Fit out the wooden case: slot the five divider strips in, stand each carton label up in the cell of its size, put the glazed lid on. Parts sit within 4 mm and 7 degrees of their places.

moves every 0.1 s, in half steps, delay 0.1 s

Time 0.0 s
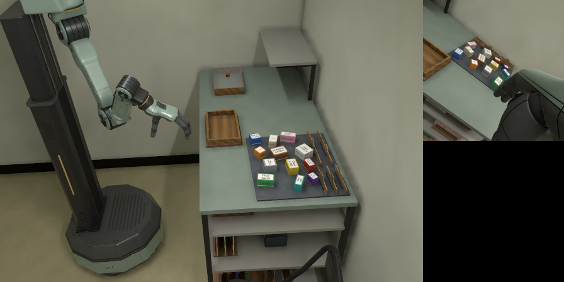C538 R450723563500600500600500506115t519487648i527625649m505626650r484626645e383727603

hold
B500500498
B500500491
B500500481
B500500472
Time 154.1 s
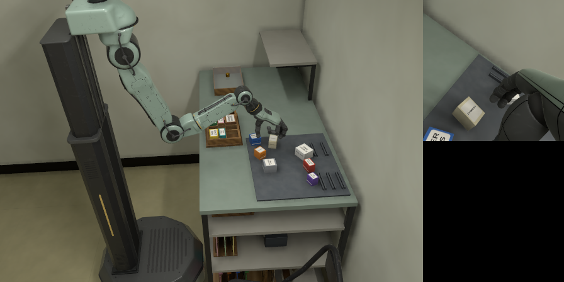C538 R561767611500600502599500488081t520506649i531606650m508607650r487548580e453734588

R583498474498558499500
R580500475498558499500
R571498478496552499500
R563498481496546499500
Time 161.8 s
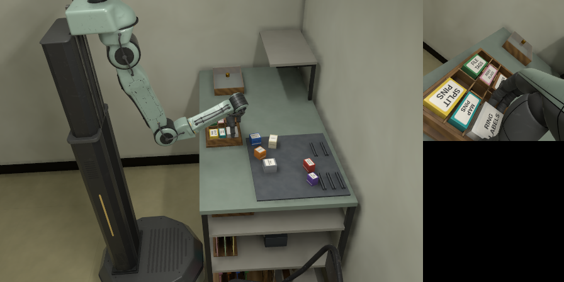C538 R514776636500600500493500600057t520516649i531592650m508592650r486551568e440738585

hold
hold
R500500500t500504500i500498500m500497500
R500502500t500499500i500499500m500499500
Ri500501500m500501500
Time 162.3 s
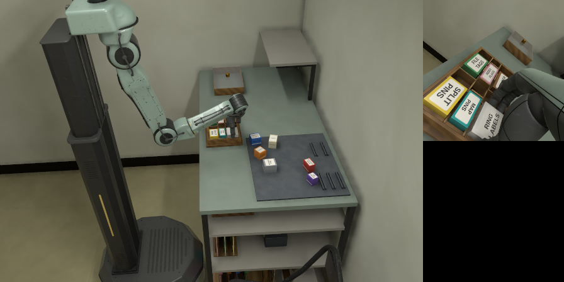C538 R514777636501600500493500600058t520515649i531592650m508592650r486551568e440738585

R500502500
Rt500499500i500502500m500502500
R498496499i500502500
R498478499t500495500i500505500m500505500r500500501
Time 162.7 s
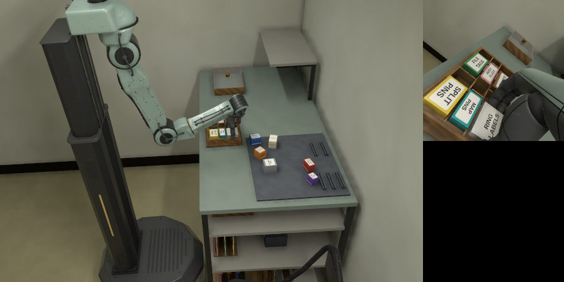C538 R513776636501600500493500600061t520514649i531594650m508594650r486551568e440738585

R504460495500504500500t500493500i500509500m500509500r500498505
R518458475500520500500t500495500r500499506
R534468451500536500500t500499500m500505500r500499506
R546482434500548500500r500499506
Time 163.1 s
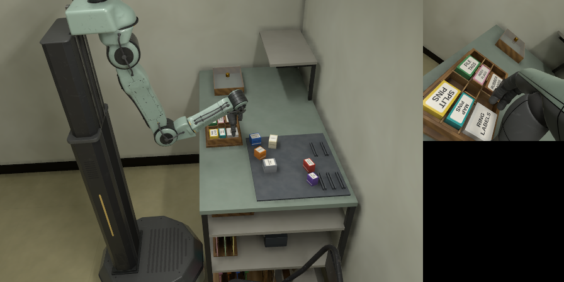C538 R516769633501600500503500600075t520508649i531602650m508602650r486550573e440738584

R552494425500556500500r500499506
R555500422500560500500
R555498422500560500500
R555498422498560499500
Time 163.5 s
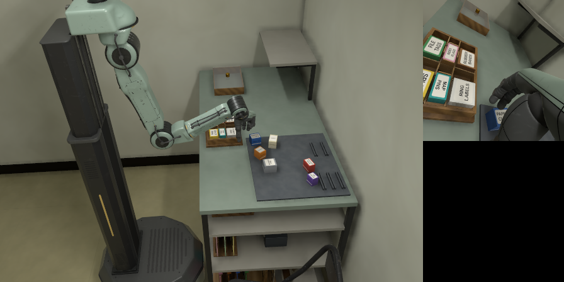C538 R527768616500600501545499590075t520509649i531603650m508603650r486549579e438739580

R555500422498560499500
R555500422498560499500
R555498422498560499500
R555498422498560499500
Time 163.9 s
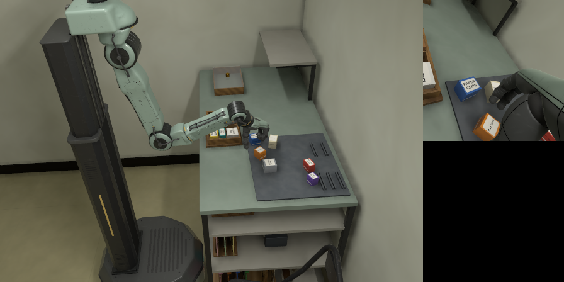C538 R539767598499600501580500560075t520509649i531603650m508603650r486549579e437739578

R555500422498558499500
R551504427498554499500
R545508438499548497500
R530522460499534497500
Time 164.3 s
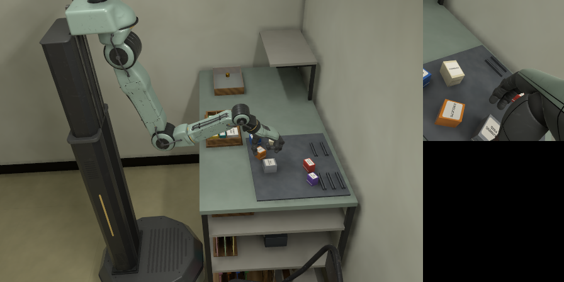C538 R552768580499600501598500518075t520509649i531603650m508603650r486549579e442738576

R515530478498518499500
R505522491
hold
hold
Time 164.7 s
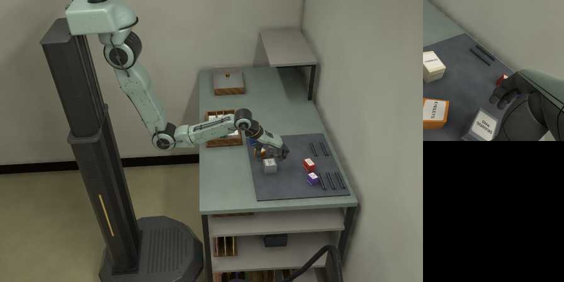C538 R554772577499600501600500510075t520509649i531603650m508603650r486549579e442738576

hold
R500514500498500499500t500503500i500497500m500496500
R502528501t500504500i500495500m500495500
R499530502m500495500
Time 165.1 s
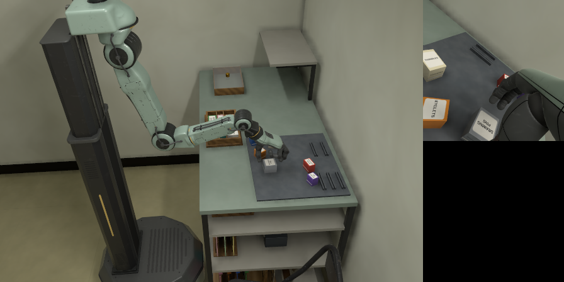C538 R554774577500600500600500510072t520510649i531602650m508601650r486549579e441738576

R500526500t499504500i500495500m500495500
R500516500t499504500i500495500m500495500
Ri500495500m500495500
Rt500504500i500495500m500495500
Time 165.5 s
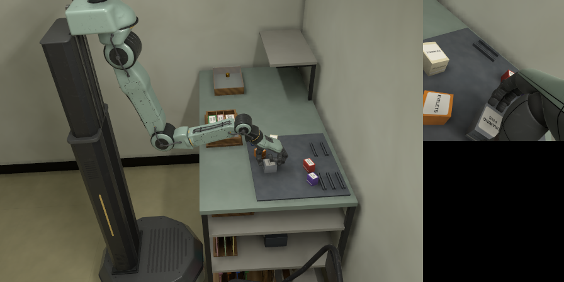C538 R554779577500600500600500510061t519515649i531595650m508595650r486549579e440738576

Rt500504500i500495500m500495500
Rt500504500i500495500m500495500
Rt500504500i500494500m500495500
Rt500501500i500499500m500499500
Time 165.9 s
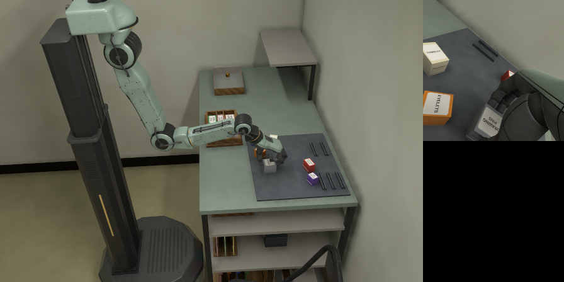C538 R554779577500600500600500510053t519518649i531590650m508590650r486549579e440738576

Rt501506499i500499499m500498499r500500499
Rt501509499i499498499m500498499r500500496
R500496500m500497499
R500476500t500508499i499495500m500495499r500500496
R500452500r500500497
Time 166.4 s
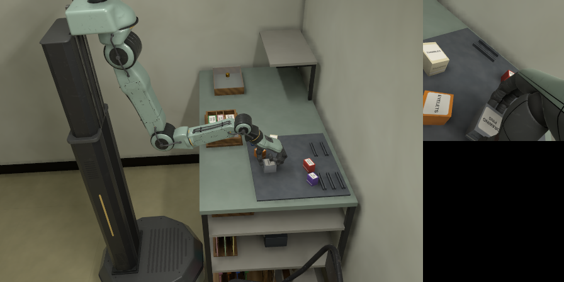C538 R554779577500600500600500510051t520519649i531590650m508589650r486549576e440738576

R499434502r500500497
R496428509t500508499r500501497
R483440540
R470460574i500496499r500501497
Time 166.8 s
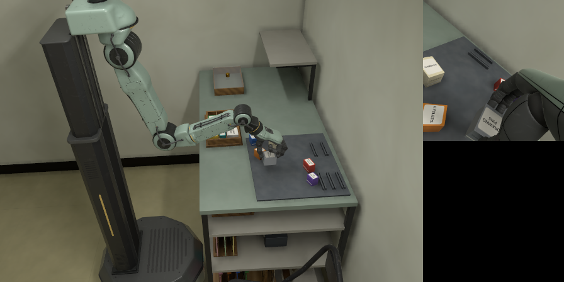C538 R553764579501600500600499509051t519519649i530589650m508589650r486550572e443738577

R459482596500502500500
R456494605r500501497
R456500605
R457500603
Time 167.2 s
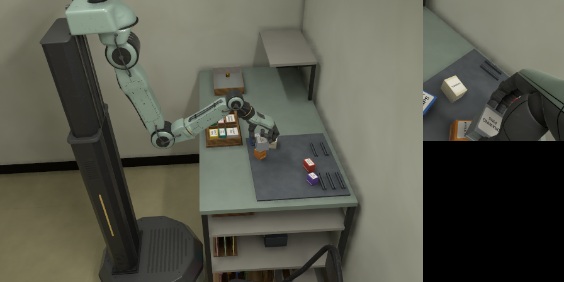C538 R544760601501600500600499508051t519519649i531589650m509589650r486551569e436739582

R456502605
R456500605502502501500
R456500605
R456500605
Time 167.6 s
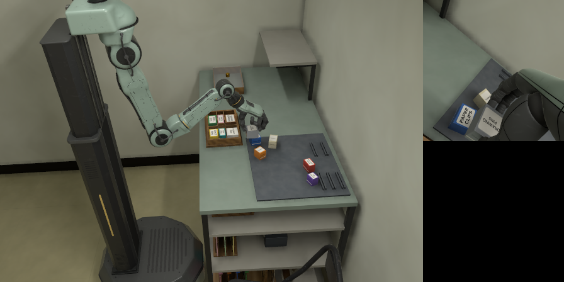C538 R535760624501600500600499507051t519519649i531589650m509589650r486551568e433739587

R456500605
R456500605
R456500605
R457500603502502501500
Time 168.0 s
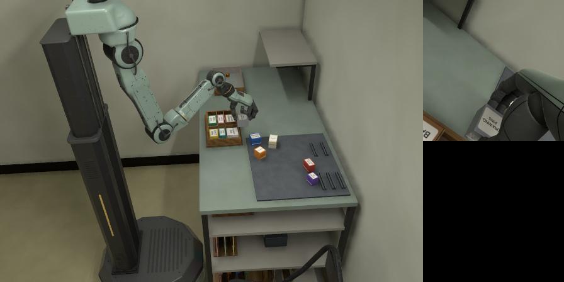C538 R526760645501600500600499507051t519519649i531589650m509589650r486551568e433739591

R456500605
R457500603
R462502595499500502500
R465506581
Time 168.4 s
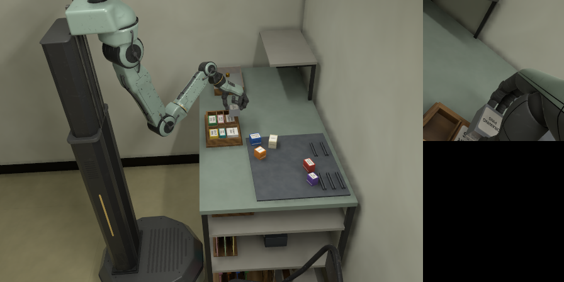C538 R517761668501600500600499506051t519519649i531589650m509589650r486551568e435737601

R477518555502500501500
R488526527
R496518509
R499504502
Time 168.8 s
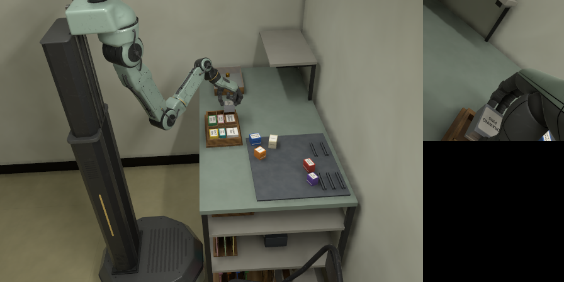C538 R511765681500600499600500506051t519519649i531589650m509589650r486551568e436735608

hold
hold
hold
hold
